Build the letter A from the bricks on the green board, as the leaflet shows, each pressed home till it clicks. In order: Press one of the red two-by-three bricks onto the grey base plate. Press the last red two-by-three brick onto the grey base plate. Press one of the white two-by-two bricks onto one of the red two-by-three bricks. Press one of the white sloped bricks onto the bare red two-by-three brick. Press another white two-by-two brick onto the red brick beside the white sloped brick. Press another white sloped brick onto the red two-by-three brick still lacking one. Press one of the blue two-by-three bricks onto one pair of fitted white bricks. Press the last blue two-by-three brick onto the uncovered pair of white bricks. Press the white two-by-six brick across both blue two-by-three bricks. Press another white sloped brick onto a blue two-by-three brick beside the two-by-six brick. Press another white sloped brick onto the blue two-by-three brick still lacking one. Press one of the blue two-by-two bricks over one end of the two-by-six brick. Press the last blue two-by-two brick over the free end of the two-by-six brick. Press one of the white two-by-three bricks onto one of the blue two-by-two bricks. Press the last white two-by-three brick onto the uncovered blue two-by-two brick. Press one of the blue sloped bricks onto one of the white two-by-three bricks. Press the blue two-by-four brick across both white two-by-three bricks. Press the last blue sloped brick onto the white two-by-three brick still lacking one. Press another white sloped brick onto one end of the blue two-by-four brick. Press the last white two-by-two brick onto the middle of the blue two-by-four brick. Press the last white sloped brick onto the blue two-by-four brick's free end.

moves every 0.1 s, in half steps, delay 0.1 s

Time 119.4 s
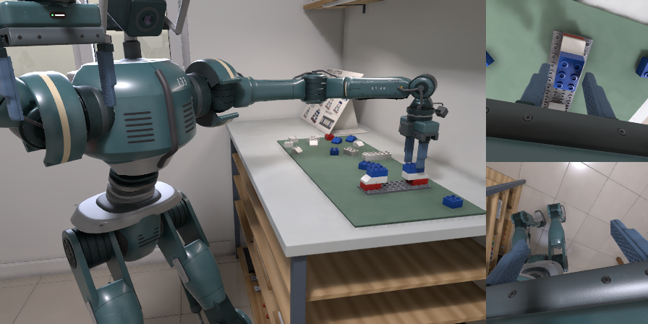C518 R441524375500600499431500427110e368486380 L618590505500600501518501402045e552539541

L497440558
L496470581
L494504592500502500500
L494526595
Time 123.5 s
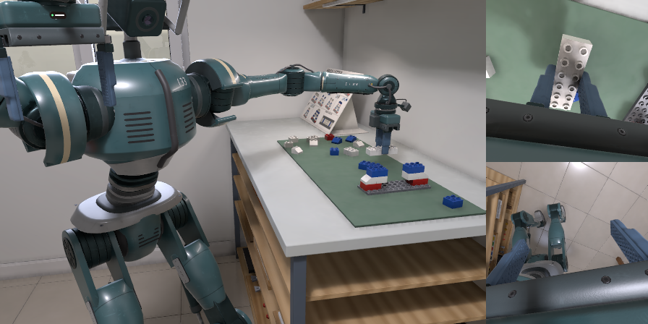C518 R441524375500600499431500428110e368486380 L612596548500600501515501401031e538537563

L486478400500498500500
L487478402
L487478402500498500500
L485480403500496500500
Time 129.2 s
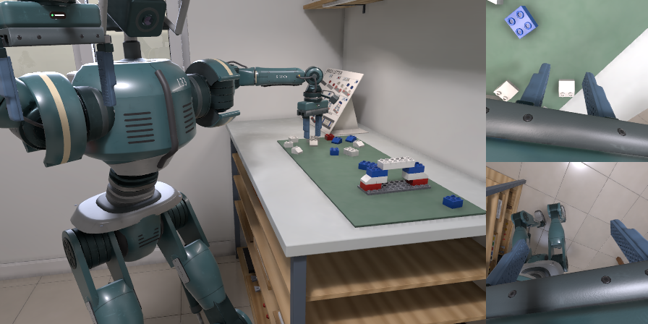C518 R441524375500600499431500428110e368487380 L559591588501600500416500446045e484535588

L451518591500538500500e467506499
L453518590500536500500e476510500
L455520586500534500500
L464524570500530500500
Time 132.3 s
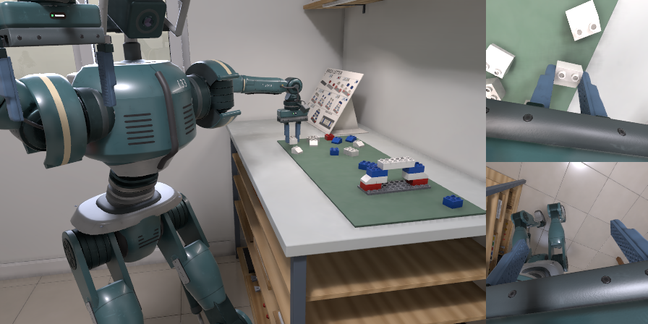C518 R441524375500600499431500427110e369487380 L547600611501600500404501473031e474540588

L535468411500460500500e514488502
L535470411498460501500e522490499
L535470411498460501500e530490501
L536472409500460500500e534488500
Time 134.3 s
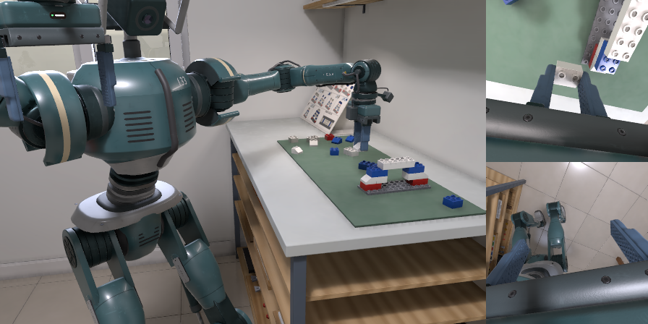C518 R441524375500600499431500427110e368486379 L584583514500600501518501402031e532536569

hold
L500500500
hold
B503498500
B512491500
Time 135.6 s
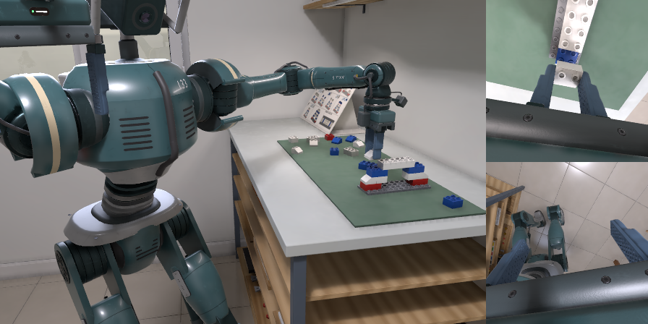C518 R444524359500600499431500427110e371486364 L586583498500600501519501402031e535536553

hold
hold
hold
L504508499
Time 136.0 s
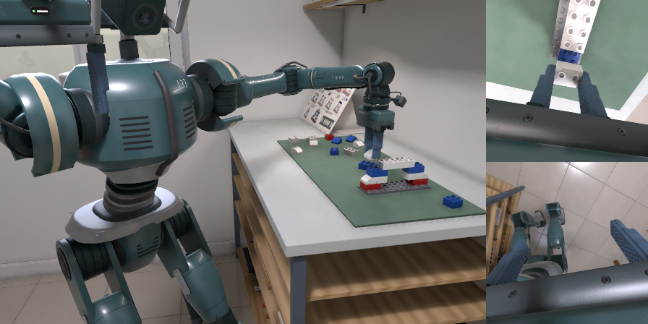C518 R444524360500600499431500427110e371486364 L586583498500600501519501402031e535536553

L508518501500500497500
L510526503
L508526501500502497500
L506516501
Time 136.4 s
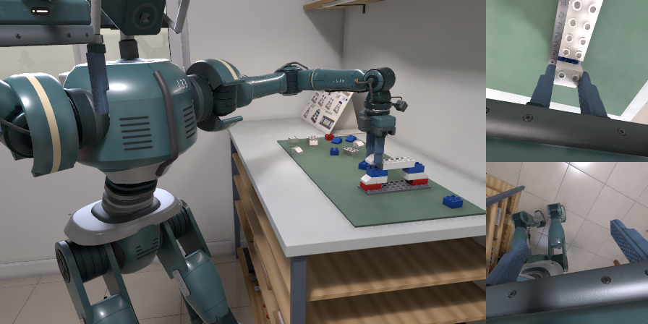C518 R444524359500600499431500427110e371486364 L588588499502600501518501402031e535536553

hold
hold
hold
L500508500
L501514502500498500500
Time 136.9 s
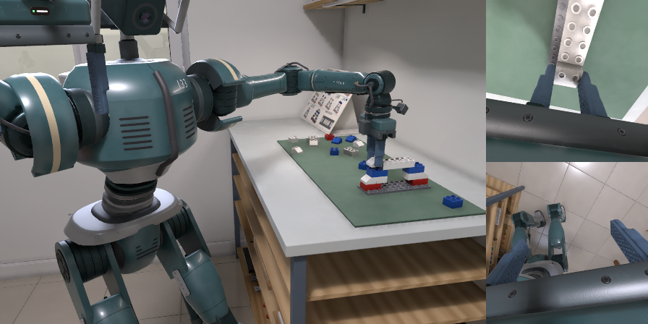C518 R444524359500600499431500427110e371486364 L589589499502600501518501402031e535536553

L502512503
L504504502
hold
L503504498
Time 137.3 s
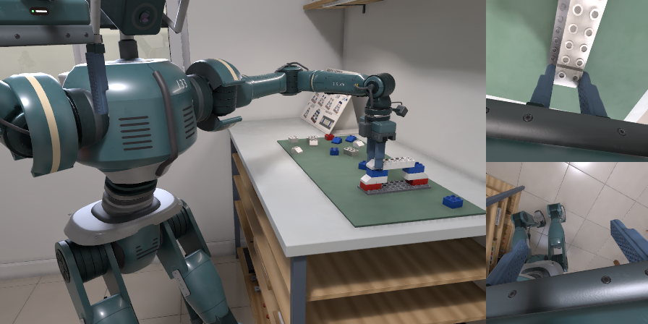C518 R444524359500600499431500428110e371486364 L589591499502600501519500402031e535536553

L502504499
L498504501
L498512501
L500522500
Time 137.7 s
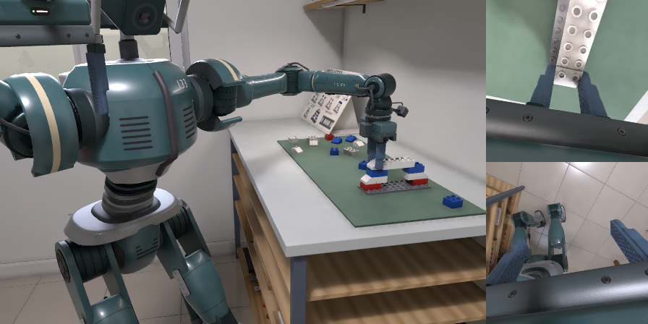C518 R444524359500600499431500427110e371486364 L589591499502600501518500402031e535536553

L500522500500500503500
L500518500
L500512500
L500504500501500502500
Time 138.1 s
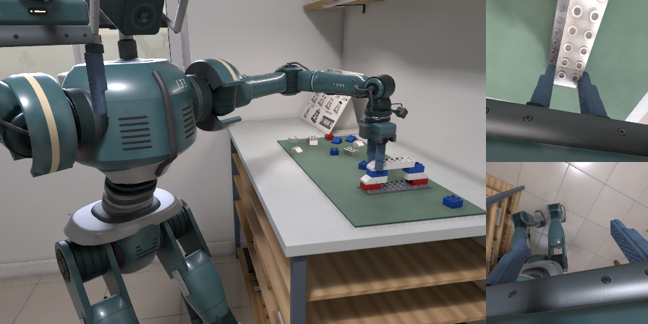C518 R443524359500600499431500427110e371486364 L589592499503600501519500402031e535536553

L500502500
hold
L500502500500500500500
hold
L500502500500500500514
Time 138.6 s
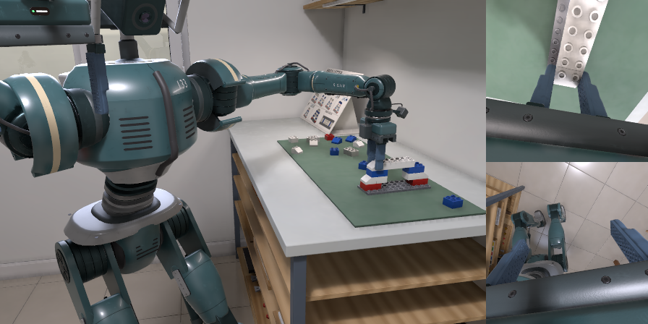C518 R444524359500600499431500428110e371486364 L589592499502600501519500402031e535536553

hold
hold
hold
L500496500
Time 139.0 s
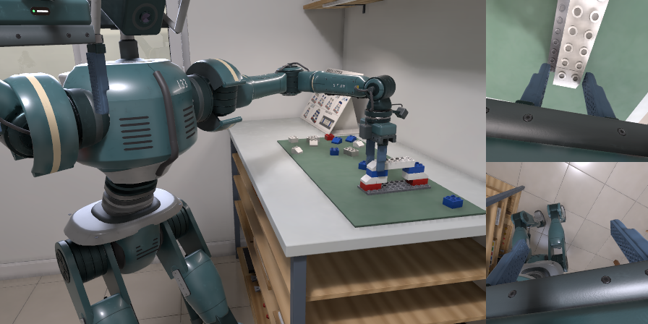C518 R444524359500600499431500427110e371486364 L589592499502600501519500402045e535536553

L498482501
L498466504500502500500
L494444512501504502500
L487428526500508503500
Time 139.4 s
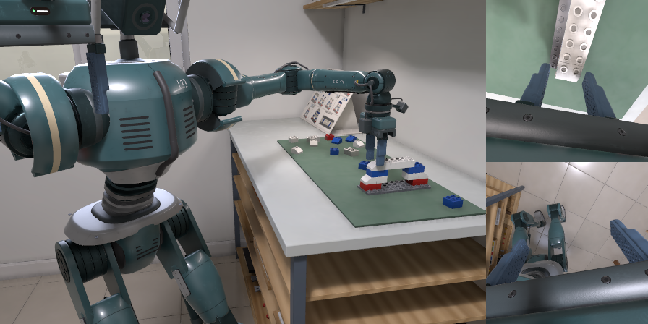C518 R444524359500600499431500427110e371486364 L588585500502600501517501401045e535535554

L476436553500514503500
L468456576500520503500
L462482588498524501500e433502547
L460504592498526501500
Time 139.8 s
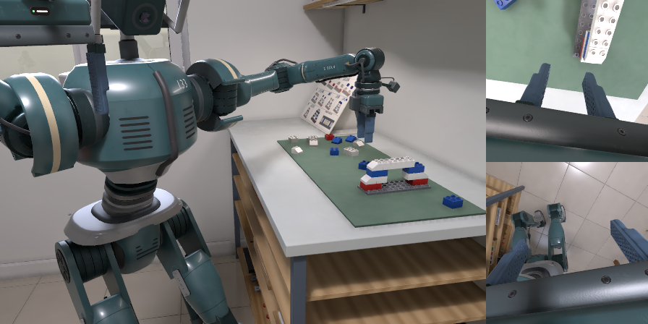C518 R444524359500600499431500427110e371486364 L583574513501600500506500400045e528534559

L460520592501526502500
L460526592501526502500
L460528592500526500500
L460528592500526500500e421506524
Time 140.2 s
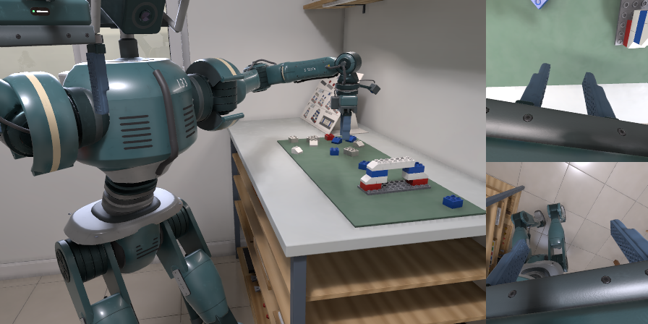C518 R444524359500600499431500427110e371486364 L575578534500600500486501401045e511534568

L460528592500526500500
L463526593498526501500
L463526593500526500500
L461528591500526500500e443512506
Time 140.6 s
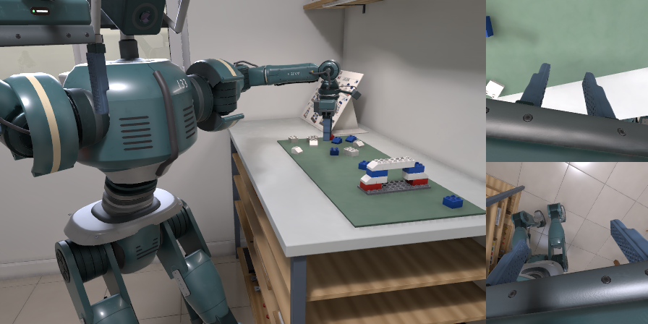C518 R444524359500600499431500428110e371486364 L566584555500600500466500406045e494535572

L461528591500526500500
L461528591499526498500
L461528591500526500500
L461530591500526500500e469514498
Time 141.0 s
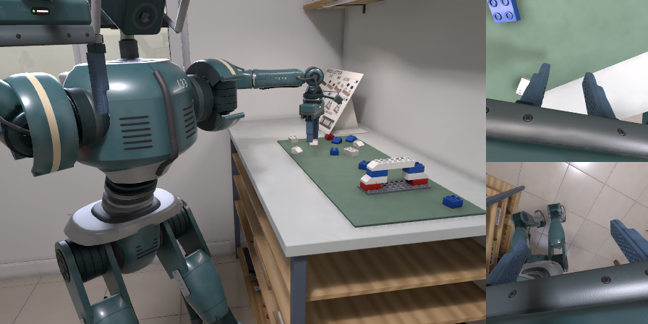C518 R444524359500600499431500427110e371486364 L557590575501600500449500414045e483536573

L464532587500524500500e474516498
L466532580502522499500e484514499
L476530559502518499500
L485526535500510500500
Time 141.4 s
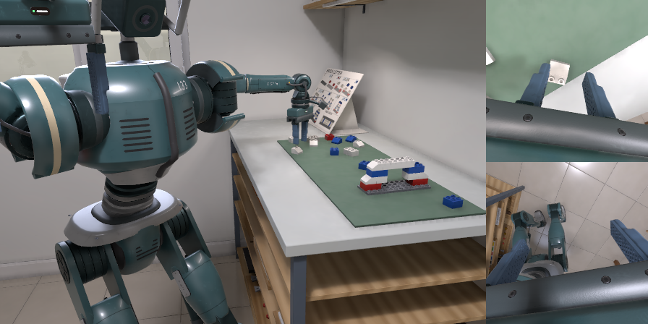C518 R444524359500600499431500428110e371487364 L550597594501600500434500424045e477539573

L494516516500504500500
hold
L500500500
hold
L500502500
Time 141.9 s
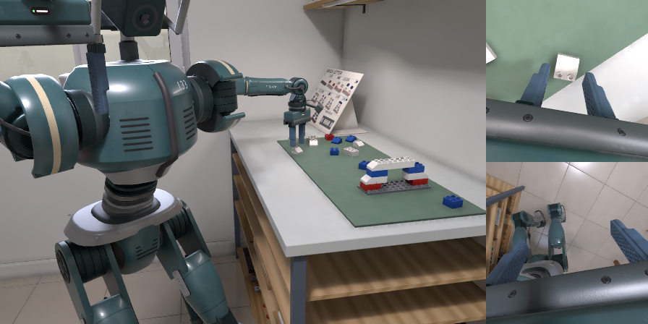C518 R444524359500600499431500428110e371487364 L549600597501600500432500427045e477541573

L500516500
L500532500
L502532499
L502524499
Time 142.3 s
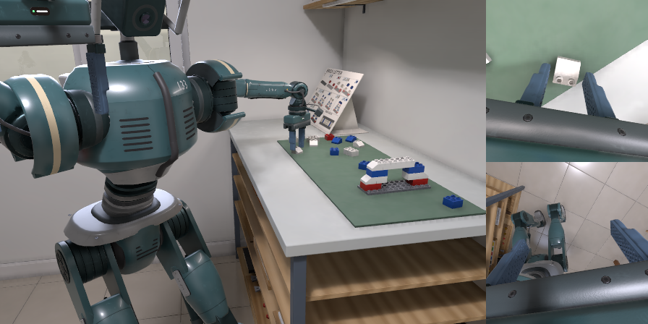C518 R444524359500600499431500427110e371487364 L549604597501600500432500427045e477542573

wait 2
L500500500
hold
L500500500500500500460
L500500500500500500460
L500500500500500500460
hold
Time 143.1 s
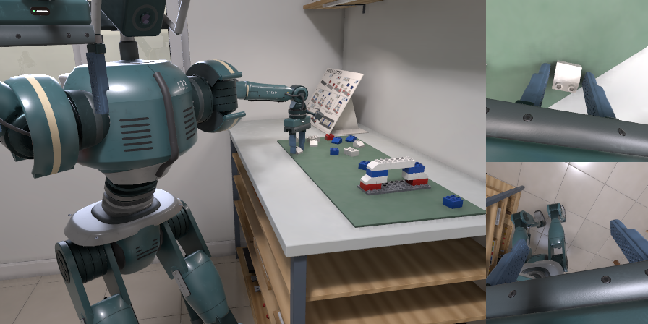C518 R444524359500600499431500427110e371487364 L549606597501600500432500427045e477543573

hold
L500500500500500500464
hold
hold
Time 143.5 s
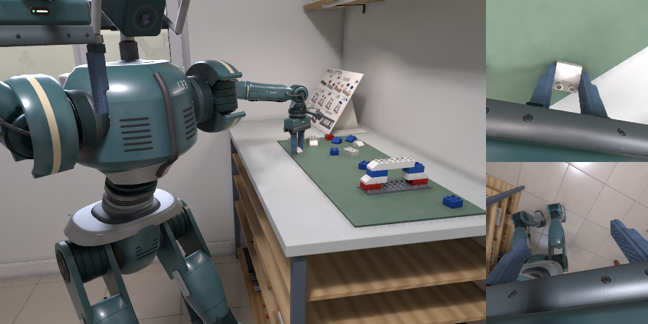C518 R444524359500600499431500427110e371487364 L549606597501600500432500427031e477543573

L502498499
L507488490500496500500
L517478478500494500500
L534470459500488500500e521492502
L551466440500482500500e533496501
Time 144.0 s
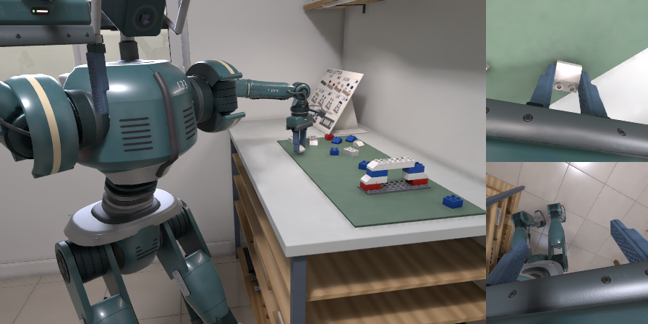C518 R444524359500600499431500427110e371487364 L551603594501600500435501424031e478542573

L560466426501478502500e547492501
L564468421501476502500e556490500
L565470419500476500500e562492498
L567470418500476500500e560492494
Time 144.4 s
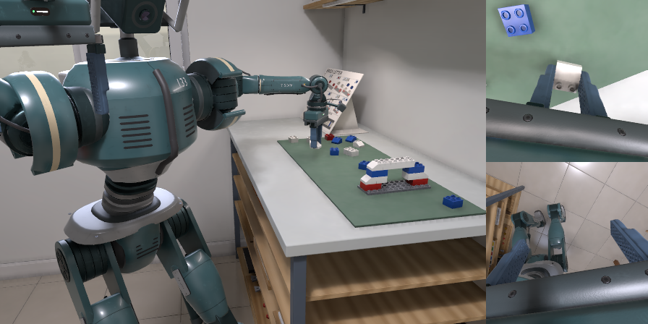C518 R444524359500600499431500428110e371486364 L565596577500600501449501414031e488540573

L566470417500476500500e569492490
L567470418500476500500e573496485
L567472418500476500500e575494481
L565472419500476500500e576496476
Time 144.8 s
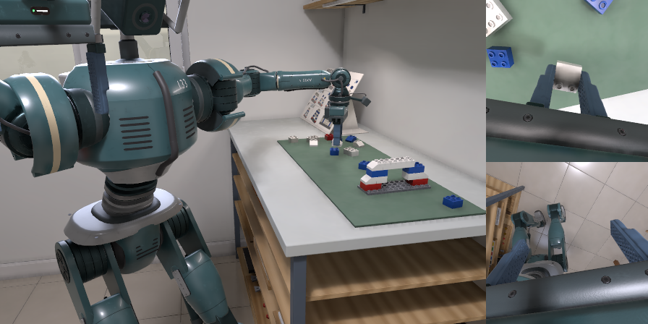C518 R444524359500600499431500427110e371486364 L581589556500600500467500405031e507538569

L565470419500474500500
L567470418502474499500
L567472418502476499500
L567470418500476500500
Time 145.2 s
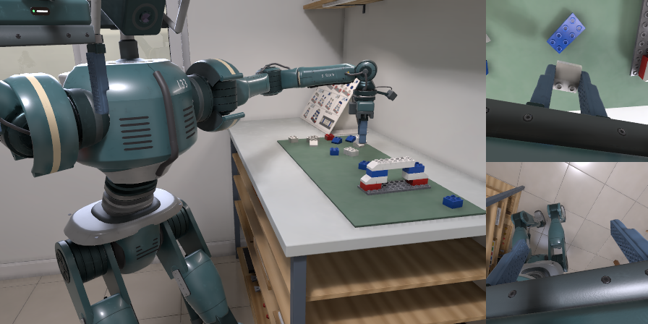C518 R444524359500600499431500427110e371486364 L596583537500600500486501401031e525536561

L567472418500476500500
L569474417502476499500
L568482415502476499500
L566496417500476500500
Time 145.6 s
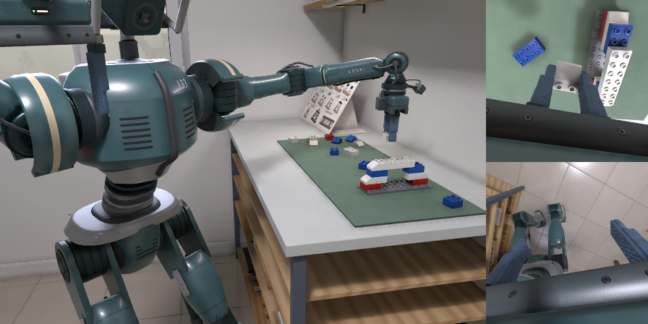C518 R444524359500600499431500427110e371486364 L609578521500600501503501400031e538536551

L560522426500478500500
Re502500499 L551546440500482497500e539500441
L530552466500490497500
L512544489
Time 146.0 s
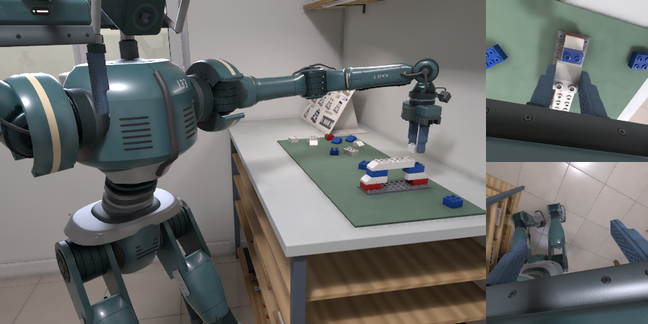C518 R444524359500600499431500427110e371486364 L621584505500600501517501402031e550536534

L502528499
hold
hold
hold
hold
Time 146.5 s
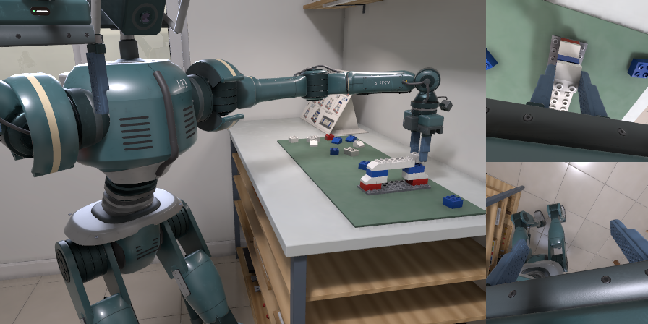C518 R444524359500600499431500427110e371486364 L621589505500600501518500402031e551537533

L500508500
L497516500
L496514501
L494506502
L496502501
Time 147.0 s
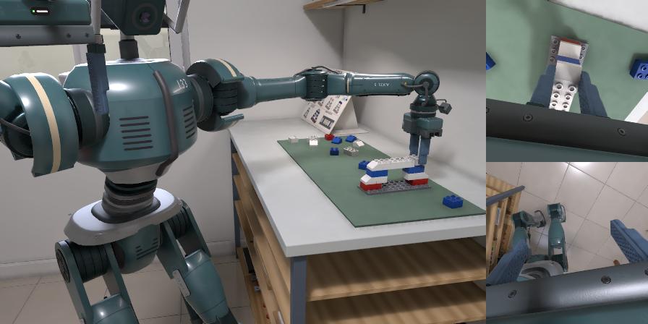C518 R444524359500600499431500428110e371486364 L621591505501600500518500402031e551538534

L500502497
hold
L502504499500500500500
L501514502
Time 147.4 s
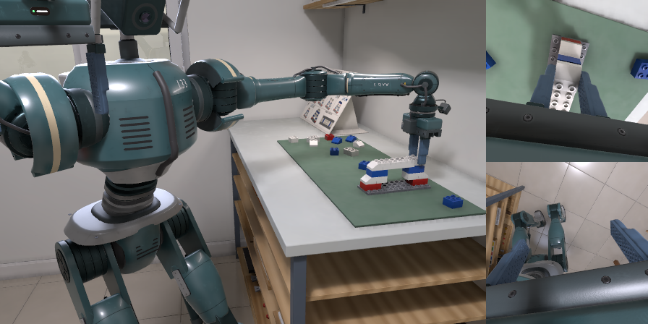C518 R444524359500600499431500427110e371486364 L620591505500600501518501402031e551538534

L500524500
L500526500500500503500
L500522500501500504500
L500512500
